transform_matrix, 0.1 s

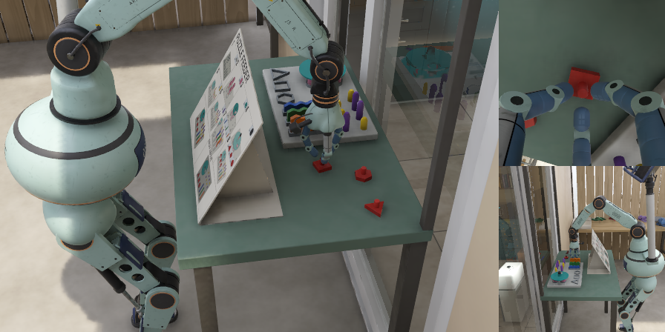R 512 -128 45, 0 0 -100, 2 100 0, 22, tips 0 -19 147, 17 9 147, -17 10 147. Base. Camera 219 -1295 978, 7 77 -63, 99 -12 -3
matrix: -1.000 0.024 0.002 0.512 0.024 1.000 -0.003 -0.128 -0.002 -0.003 -1.000 0.045; gripper: 0.022; thumb: 0.000 -0.019 0.147; index: 0.017 0.009 0.147; middle: -0.017 0.010 0.147
base: 0.000 0.000 0.000

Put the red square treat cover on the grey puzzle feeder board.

matrix: -1.000 0.024 0.002 0.512 0.024 1.000 -0.004 -0.128 -0.002 -0.004 -1.000 0.031; gripper: 0.011; thumb: 0.000 -0.013 0.147; index: 0.012 0.006 0.147; middle: -0.012 0.007 0.147
